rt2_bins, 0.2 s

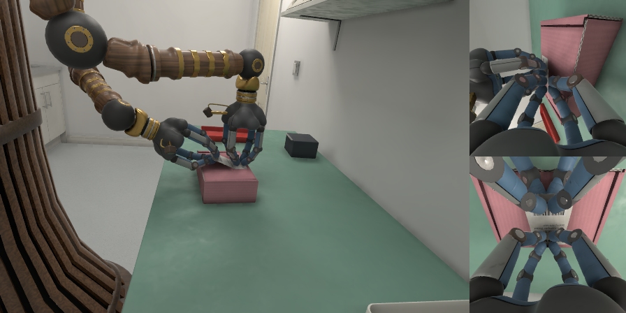R 631 -47 948, 1 0 -100, 64 77 0, 15, tips 0 -18 179, 17 0 179, 1 16 178, -17 -1 178. L 542 -57 959, 90 13 -41, -19 -74 -65, 9, tips 0 13 178, 15 -1 178, 0 -15 178, -13 1 177. Base. Camera 483 -849 1266, 15 92 -36, 99 -12 9

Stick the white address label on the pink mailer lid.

0 128 128 128 128 128 128 230 128 128 128 128 128 128 128 129 128 128 128 128 129 128 131 128 128 128 219 128 132 127 133 129 128 128 123 128 122 128 128 128 128 128
